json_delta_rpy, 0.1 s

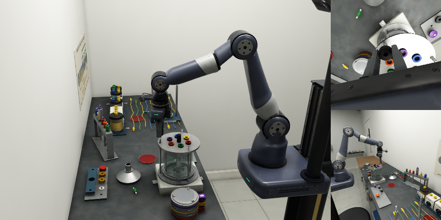R 526 -49 1099, 0 0 -100, -36 -93 0, 26. Base. Camera 673 1135 1713, -13 -91 -39, -99 14 0

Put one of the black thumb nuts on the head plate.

{"arm": {"position": {"x": 0.6, "y": -0.2, "z": -0.2}, "grip": 0.18}}
